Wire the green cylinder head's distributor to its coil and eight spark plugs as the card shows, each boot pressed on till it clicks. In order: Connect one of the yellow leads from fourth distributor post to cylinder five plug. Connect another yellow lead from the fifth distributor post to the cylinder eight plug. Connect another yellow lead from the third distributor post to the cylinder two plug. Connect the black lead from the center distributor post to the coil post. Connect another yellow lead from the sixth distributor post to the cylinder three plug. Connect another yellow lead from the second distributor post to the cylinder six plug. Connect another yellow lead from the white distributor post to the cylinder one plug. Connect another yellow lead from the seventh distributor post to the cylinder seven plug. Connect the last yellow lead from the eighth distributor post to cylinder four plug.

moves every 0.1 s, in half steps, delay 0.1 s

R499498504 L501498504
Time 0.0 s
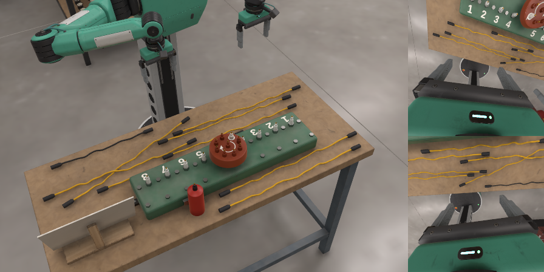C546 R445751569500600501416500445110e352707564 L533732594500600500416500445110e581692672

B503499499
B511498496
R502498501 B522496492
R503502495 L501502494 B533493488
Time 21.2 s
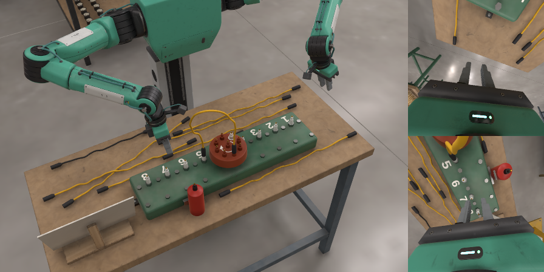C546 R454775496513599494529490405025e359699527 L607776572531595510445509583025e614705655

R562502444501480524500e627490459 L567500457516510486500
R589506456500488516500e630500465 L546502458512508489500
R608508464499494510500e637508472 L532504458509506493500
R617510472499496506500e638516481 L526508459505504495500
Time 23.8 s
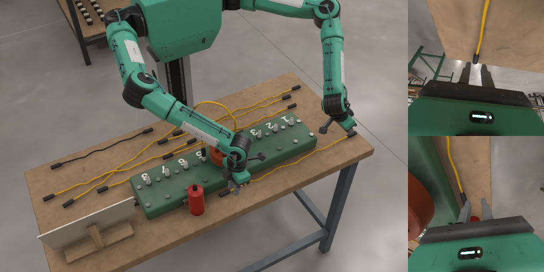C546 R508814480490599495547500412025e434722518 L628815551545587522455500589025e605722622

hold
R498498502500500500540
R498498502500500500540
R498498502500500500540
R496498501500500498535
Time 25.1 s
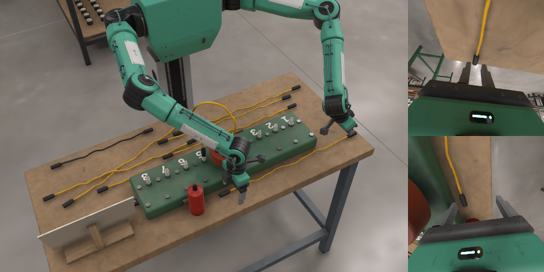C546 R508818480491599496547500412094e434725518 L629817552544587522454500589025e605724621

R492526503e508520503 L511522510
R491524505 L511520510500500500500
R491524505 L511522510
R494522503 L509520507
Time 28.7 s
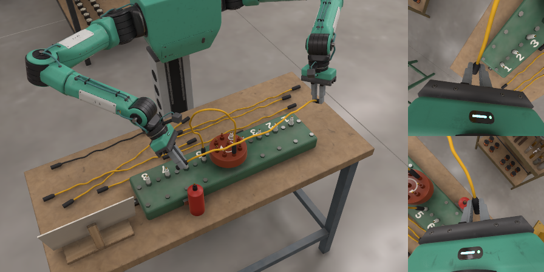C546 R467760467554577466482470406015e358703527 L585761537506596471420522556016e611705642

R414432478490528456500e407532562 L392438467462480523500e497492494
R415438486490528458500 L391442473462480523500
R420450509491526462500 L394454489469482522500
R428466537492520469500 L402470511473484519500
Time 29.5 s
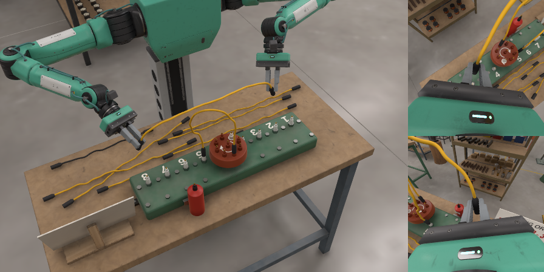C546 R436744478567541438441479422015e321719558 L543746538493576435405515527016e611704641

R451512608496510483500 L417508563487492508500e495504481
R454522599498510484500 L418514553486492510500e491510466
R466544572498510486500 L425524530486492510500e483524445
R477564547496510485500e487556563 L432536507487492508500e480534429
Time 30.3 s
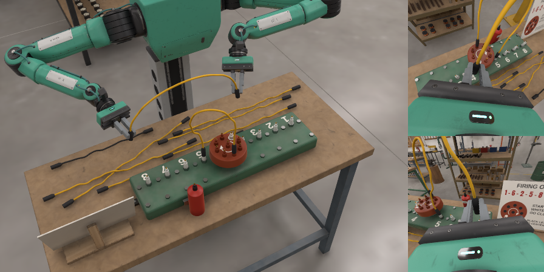C546 R423763502564523427427490433015e309741591 L514757547493562422401507515016e605712623

R500552500499506494500e507446448 L476528485491498505500
R504546501497504494500e513440435 L478524485493498505500
R504544501497504494500e517450434 L480524483494496503500
R505546497499504494500e525454425 L477526477494496503500
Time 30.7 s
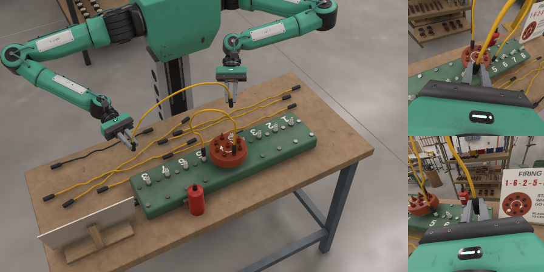C546 R424775502563518424424494436015e310734582 L508763542492557419401504512016e601720615

R505548491499506492500e537458410 L475528462494496503500
R510544487497506492500e543470407 L477528448493496505500
R515530482e543480425 L484520439
R517516482498502498500e534490446 L492512438495498503500
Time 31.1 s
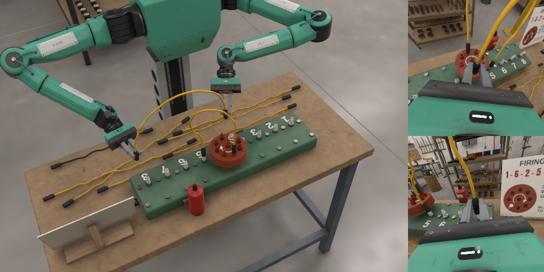C546 R425785499561513422421497438015e316725566 L503770533493554416400502509016e595727607

R517506482498502498500e530496456 L497506437
R515506482499502496500e528500461 L497508437496498501500
R517506480501502496500 L497506435
R517506480500502498500e525504465 L497508437498500502500e486506484
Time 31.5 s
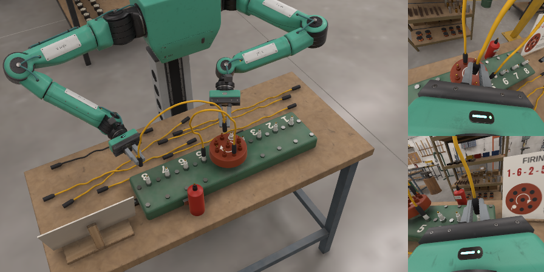C546 R428787495560512421420499439015e322724556 L502772519494552415400501507016e590730602

R517506482498502498500e524506469 L496508439498500502500e475506476
R514506488498502498500e520508474 L497506447496498501500e479504479
R509504491e514508484 L497504463e482510483
R505500495e507506491 L499500480e489504490
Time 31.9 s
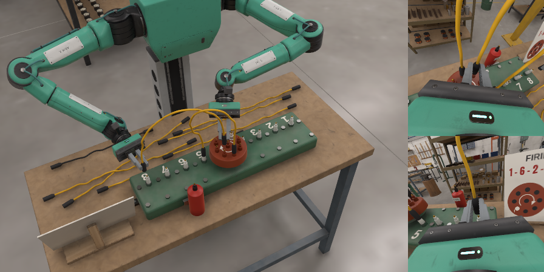C546 R431789491559510420420500440015e327725550 L501774506494551414400500507016e586731597

L499500494
R502498502
hold
hold
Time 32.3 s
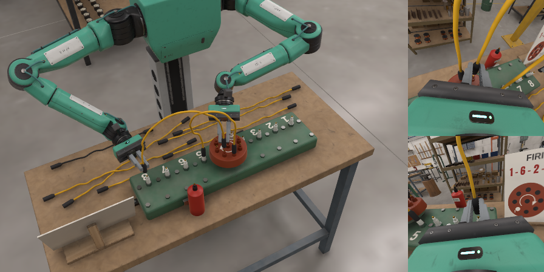C546 R432789490559510420420500441015e327726550 L501774504494550414400500507016e584731596

hold
hold
R503496505 L503498505
hold
L503498505
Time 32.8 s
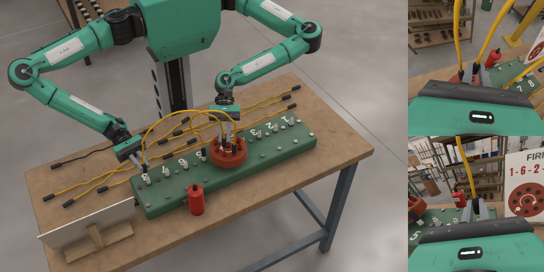C546 R432789490559510420420500441015e328726550 L502774504494550414400500507016e584732596

R502498502
hold
hold
R502502502 L499504504
R504508501 L499510504
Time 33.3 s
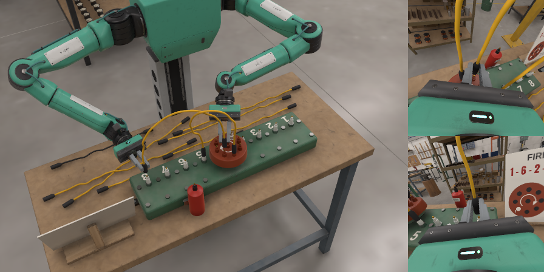C546 R432789490559510420420500441015e328726549 L502774504494550414400500507016e585732596

R504514499e512512489 L497518504
R504518499e512516489 L497522504
R502522500e512516489 L499522504498500500500
R502522500e512514487 L501522504
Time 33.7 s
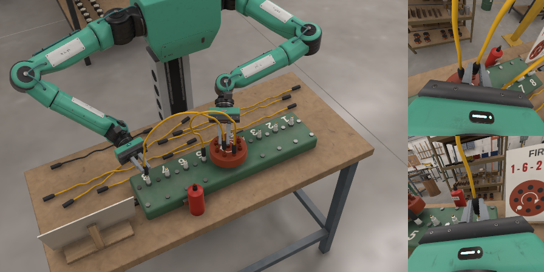C546 R433793489559510420420500441015e329728548 L501778504494550414400500507016e584734596

R502522502e509516491 L501522504
R501524504e509516491 L501524504
R500528502502500500500e514518490 L499528504
R502532500e512516489 L500534502
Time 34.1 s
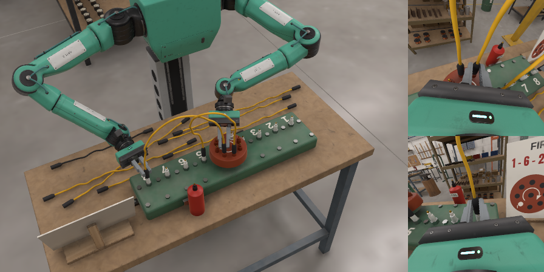C546 R433797489559510420419499441015e331731546 L501782504494549413400500507016e584738596

R502532500e509518493 L500534502
R502530500e509518495 L500530502
R502526500e502508498 L498526502
R502516500507500505500e497504504 L498518502
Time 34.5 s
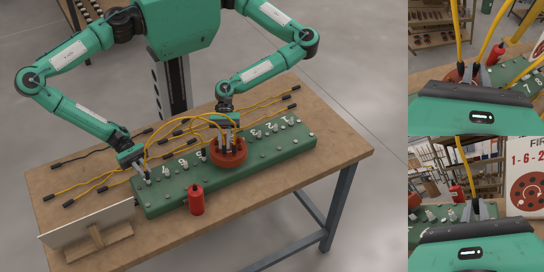C546 R433799489559507420419500441015e332733546 L501784504494547412400500506016e583740597

R502506500e493498507 L498508502
R502498500 L498500502
R502494500 L500496502
hold
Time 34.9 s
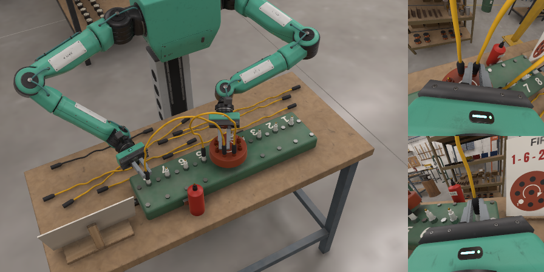C546 R433799489559509420419500441015e331733547 L501784504495549413400500506016e583739596

L499496504
hold
hold
R502494502500500500510 L499496504500500500510
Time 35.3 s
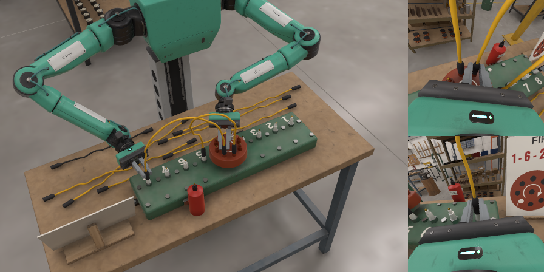C546 R433799489559511420419500441015e330733548 L501784504494550414400500507016e584738596

L499496504500500500509
hold
R497498508 L503498508
R494496513 L504496517
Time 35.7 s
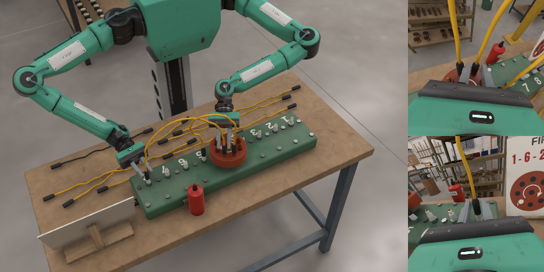C546 R433798489559511420419500441025e330732548 L501784504494550414400500507025e584738596

R487490524 L503490539
R479484533498500500500 L502486561e522496519
R474480541 L502480587e530494528
R476478539 L504478605e536496535
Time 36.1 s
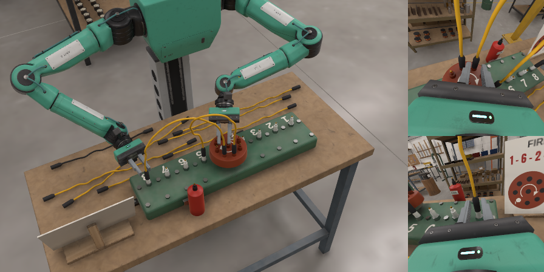C546 R430797493559511420419500441025e327732551 L501782511494550414400500507025e586738599

R479478537 L503478613e535502537
R481478534 L503480611e528500532
R486482526 L502482589e523500525
R489486519 L501488565e512500516
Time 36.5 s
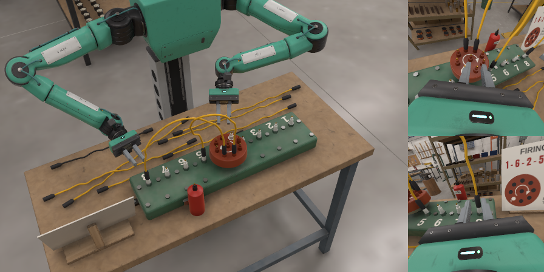C546 R425792501559510420419500441025e321729559 L502778534494550414400500507025e593737606

R494494511 L501496536500500500500
L500498514
R502498502
hold
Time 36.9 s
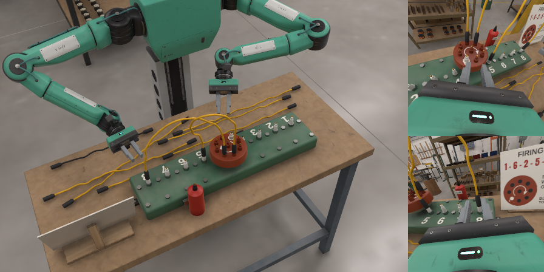C546 R424791503559510420419500441025e319728562 L502776542494550414400500507025e595738609

hold
B497496500
B491488500
R497498504 B482476500
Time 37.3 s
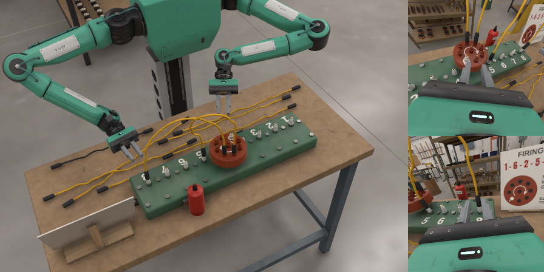C546 R423791503559510420419500441025e318728562 L502776542494550414400500507025e594738609

B474466500
B468457500
L492496503 B464452500
B462448500
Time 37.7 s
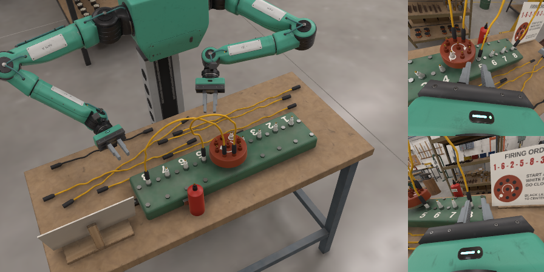C546 R407791506559510420419500441025e302728565 L486776546494550413400500507025e579738611

B463450500
B465453500
B469459500
B475466500
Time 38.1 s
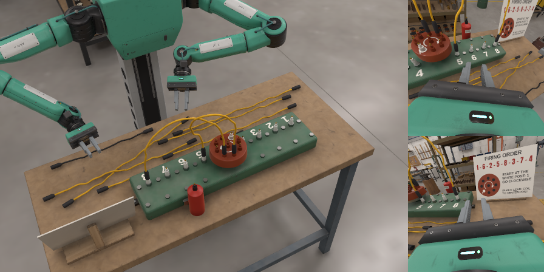C546 R381791511559510420419500441025e277728569 L459776550494550414400500507025e553738616

B483477500
B491488500
hold
hold
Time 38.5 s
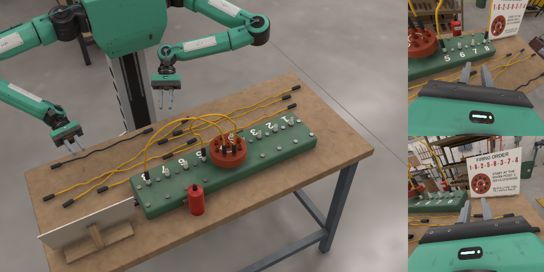C546 R368791513559510420419500441025e264728571 L446776553494550414400500507025e540738619

hold
hold
hold
hold
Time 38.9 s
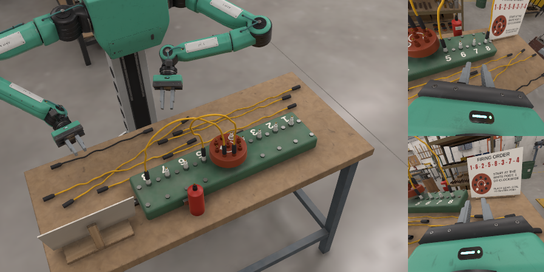C546 R369791513559510420419500441025e264728572 L448776552494550414400500507025e540738619

hold
hold
R506498501501498506500 L508500503504502499500
R508500499504494515500 L514500504509506495500
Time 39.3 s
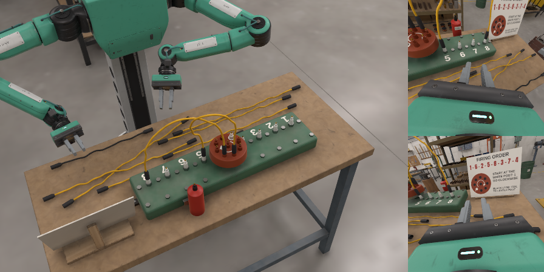C546 R369791513559510420419500441025e264728572 L447776552494550414400500507025e540738619

R512504498506488527500 L528502504516510488500
R519506497509484538500 L542506506522514485500
R523508495510482544500 L550510507527516482500
R525510495512480546500e500496498 L551514509531518482500e522430527
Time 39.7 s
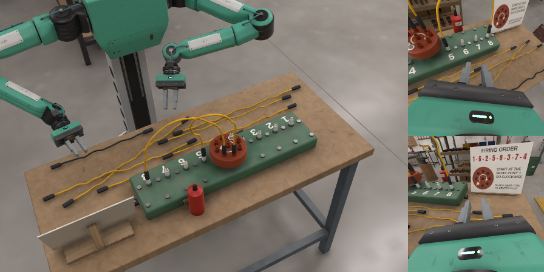C546 R371792512561525425425488435025e263726574 L452777553493559420401506514025e544730623

R525510493512480546500e510496483 L551520509531518480500e513432524
R521512495510480544500e514496472 L549524509531518480500
R521514495510480544500e522492459 L551526511531518480500
R521514497512480546500 L553526511531518480500
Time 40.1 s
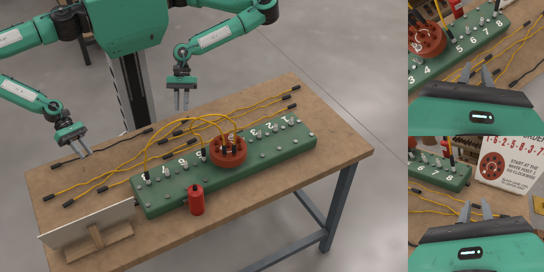C546 R376795510559550437442472424025e264725571 L462782554493576435406516529025e547717628

R521514497511480550500 L555526512533518478500
R519516497513480550500 L555528512533520478500
R519516497513480550500 L555528512533520478500
R517514496513480550500e562480432 L555526512533520478500
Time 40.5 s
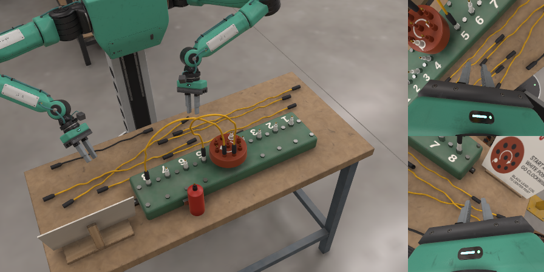C546 R380798509546573450465463414025e272722561 L473788556498589455414521546025e547709629

R517512496511480550500 L555524512534520476500
R515512496512480548500 L555524512533520478500e483482477
R515510496512480548500 L555524512531520478500e481484475
R515510496512480548500 L557524512531520478500
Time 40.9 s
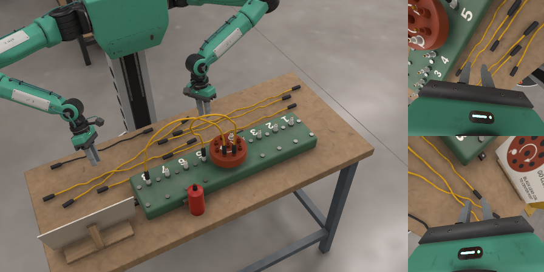C546 R383802507523590462493463407025e285717547 L485794557508597477425521563025e545705626

R517510496514478548500 L557522512533520478500
R515506494512480548500 L557520510533518478500
R515506492511480550500 L557520510532518476500
R513506492511480550500 L557520510532520476500
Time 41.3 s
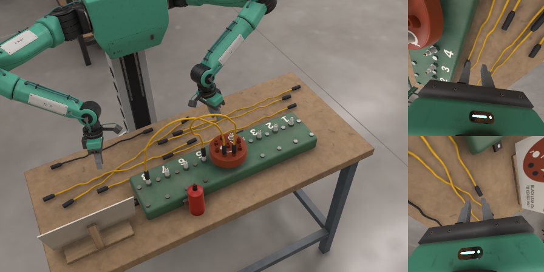C546 R386804505496596472518473405025e304711535 L497799559522598498438515577025e541704621

R511510491512480546500e602506464 L553524509531520478500
R511518493510482542500e587522472 L548528507529516482500
R507532493507486535500 L534540503522514485500e482546469
R505544493504490527500 L523548497516512488500e484556472
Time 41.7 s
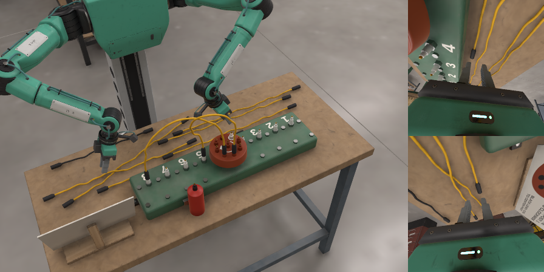C546 R388806503467592477538491408025e325711528 L508805560537591516451505587025e536706614

R503540492504492517500 L512546498511508491500e481544473
R503532494503494510500 L506532497507504495500e483532477
R500516498 L500516500
L500504502
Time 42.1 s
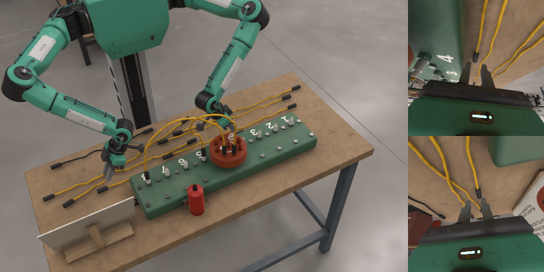C546 R389815501455587478545500411025e336716525 L512814559544587522457500590025e533714610

R499498504
hold
hold
L500498502500500498500
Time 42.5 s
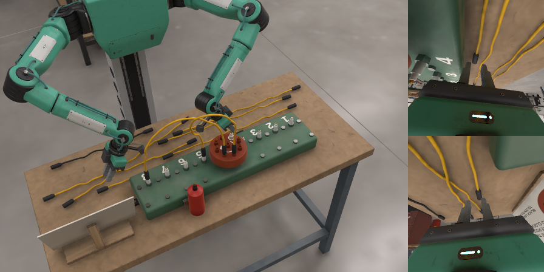C546 R389816501455587478545500411025e336716525 L512815559544587522457500590025e533715610

L500498502
R498498500
hold
hold
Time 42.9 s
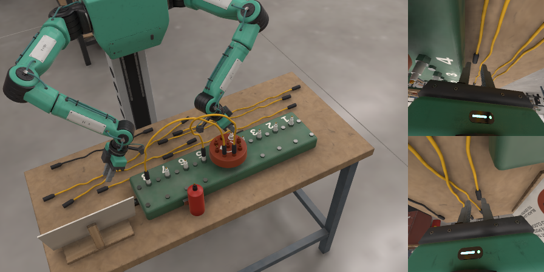C546 R389816501455587478545500411025e336716525 L512815559545587522457500590025e533715609

hold
R498506500 L504506503
R495514493 L505514505500498502500e507528505
R491522489 L511522508e514542512
R490526486498500500500e496532499 L515526508500498500500e511538510
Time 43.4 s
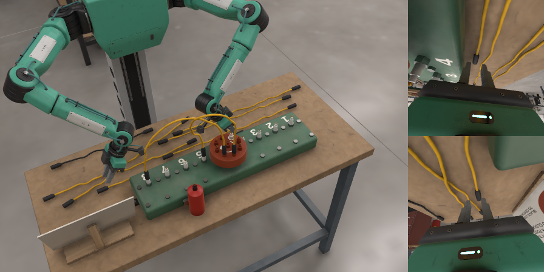C546 R389817500455587478545500411025e336717525 L512816559545587522456500590025e534717610

R489524490e490540501 L515526508e504524503
R487520494e490536501 L509520507498498500500e499510496
R486518496e496520501 L509518507e502514500
R488520496e502520500 L511520508
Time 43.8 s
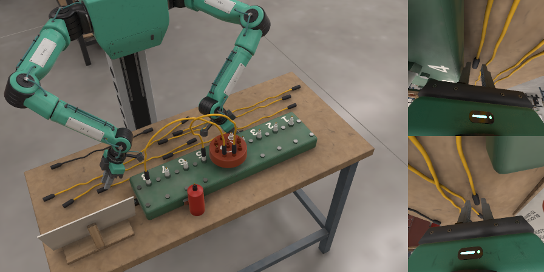C546 R387823498455587477545500411025e334723525 L515822560544587523455500589025e535722611

R490520497 L511522508
R492518497 L509520507
R494514499 L505516505
R498508502 L504508503
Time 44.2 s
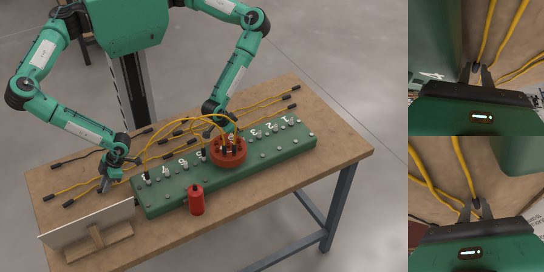C546 R384827497455587477545500411025e333726525 L517826562544587522455500589025e536725612

R498504502
hold
hold
R498504502500500500475 L502504502500500500475
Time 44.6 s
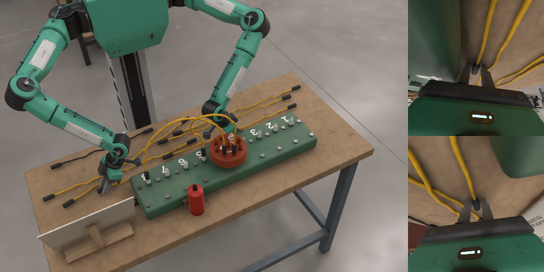C546 R384828496456587477545499411025e333727525 L517827562544587522455500589025e536725612

hold
hold
hold
R500500500 L499498504
R502490500498502498500 L497490504498498502500
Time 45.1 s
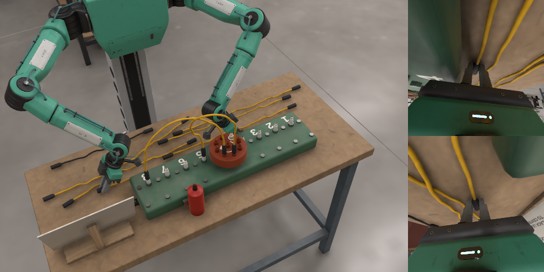C546 R384828497455587478545500411016e333727525 L517827561544587522455501589016e536725612

R504472503499504494500 L496472501495496503500
R507448509498506488500 L496452501491494505500
R514430514497510481500 L501438506484490510500
R528418518498514473500e465462507 L515430510476486513500e522482527
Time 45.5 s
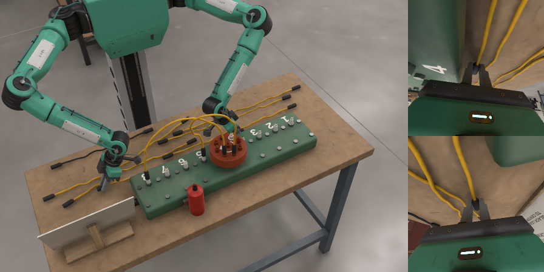C546 R385823497459588478542497410016e330724526 L517822561542588520453502588016e538722615

R544410520496518467500 L531430512470480516500e553462580
R558402522496522459500 L544428516463476521500
R563404523496524455500 L552430519460474523500
R565410523496524455500 L552436517460474523500
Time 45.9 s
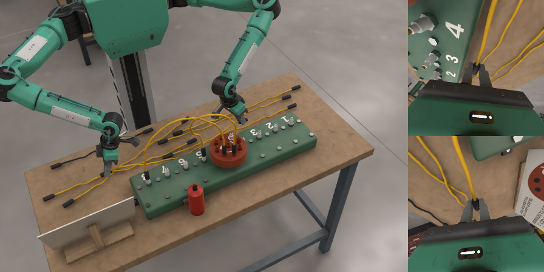C546 R393805500478595479529486405016e320716528 L522807563530595506440514579016e549714632

R568424521496524455500e477488509 L551446513459474523500
R570440520496524453500e487492506 L551458509459474523500
R574450518494524453500 L552466507459474523500
R574454516494524453500 L550468505459474521500
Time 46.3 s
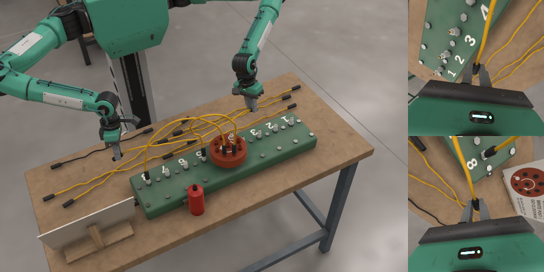C546 R408789505506597478505477403016e314713531 L534796566515597481424523560016e559714658

R574456516496524453500 L550468505459474521500
R575458514496524453500 L548472503461474523500
R578464517494524455500 L546474500461474523500e501516577
R584468522494524457500 L540476500463476521500e498510560
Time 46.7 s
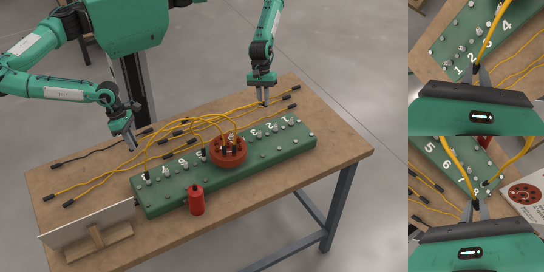C546 R424780508532590471480477405016e313716531 L544789567506589456411525537016e562718679

R591474529495520461500 L531480498467478518500
R600482536496516467500e572526478 L517486496472482514500
R607488543498514473500e590524476 L507490493476484511500e499510522
R612492548497512475500e602528480 L501492492478486511500e497510506
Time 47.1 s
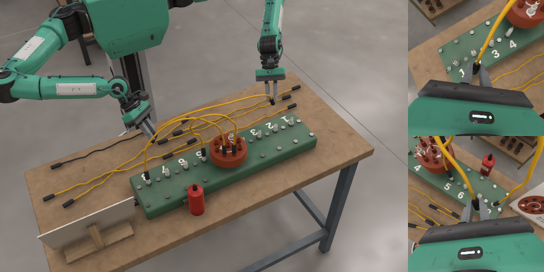C546 R443775513551577462460482410016e323720527 L551785566503577436403518517016e561720690

R612496550497512475500e605536484 L499494494478486511500e500516514
R611490548497512475500 L499488494478488511500
R608490549497512477500 L499492496480488511500
R608492549497512477500e612542505 L499490494481486509500
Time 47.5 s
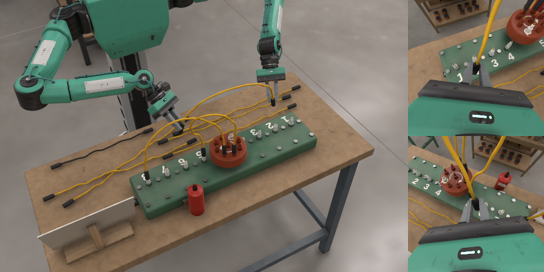C546 R467774523559567455449488415016e345727524 L552784564504567425401512505016e560722694

R604494539497512479500e609538513 L499494492481486509500
R594496523499510482500e597536517 L500496486483490508500
R577500501498506486500e570526516 L500500482489492505500
R562506478499504490500e551516513 L497504477492494503500
